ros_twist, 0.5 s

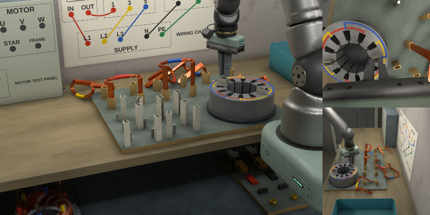R 62 -450 924, 0 0 -100, 51 -86 0, 8. Base. Camera 739 982 1532, -28 -86 -42, -95 32 -2

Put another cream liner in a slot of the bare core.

twist: {linear: {x: 0.000, y: 0.000, z: -0.027}, angular: {x: 0.00, y: 0.00, z: 0.00}}
gripper: {position: 0.009}
cmd_vel: {linear: {x: 0.000, y: 0.000}, angular: {z: 0.000}}
